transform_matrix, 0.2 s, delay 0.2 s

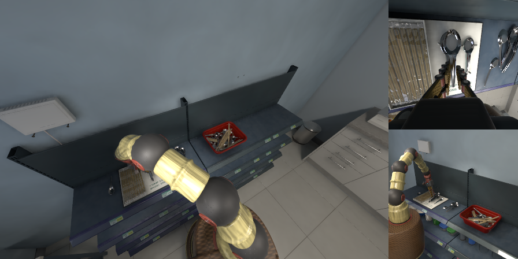R 514 420 75, 7 -24 -97, 30 -92 25, 14. Base. Camera 55 184 956, 65 -14 -75, -20 -98 1
matrix: 0.952 0.297 0.073 0.514 0.306 -0.921 -0.242 0.420 -0.004 0.252 -0.968 0.075; gripper: 0.014
base: 0.000 0.000 0.000

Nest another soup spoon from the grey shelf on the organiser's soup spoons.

matrix: 0.952 0.300 0.063 0.512 0.305 -0.914 -0.269 0.424 -0.023 0.275 -0.961 0.059; gripper: 0.009
